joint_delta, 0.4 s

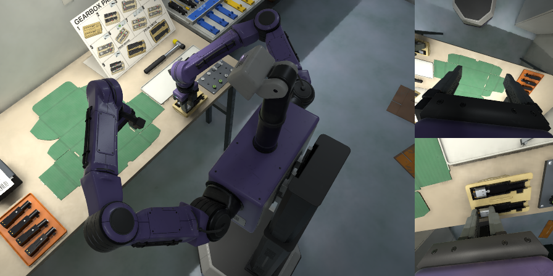R joints 104 45 65 112 -60 -87 -85, 457 -160 40, 0 0 -100, -11 -99 0, 24. L joints 152 44 54 107 96 111 -167, 427 189 309, 0 0 -100, 0 100 0, 94. Torso joints 687. Base. Camera -108 499 1260, 29 -41 -86, -82 -57 0

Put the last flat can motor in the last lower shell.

R494499497499490508499497 B500500500
